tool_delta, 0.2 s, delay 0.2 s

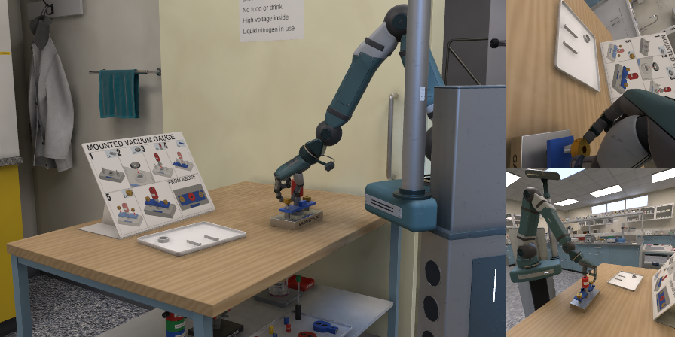R 99 362 1646, -2 94 35, -100 0 -7, 10, tips 15 29 124, 15 64 125, 7 45 63. Base. Camera 455, 0 16 99, 100 1 0

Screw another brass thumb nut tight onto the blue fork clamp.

R504500509500500500490t502514496i502486496m500500500 B500500500
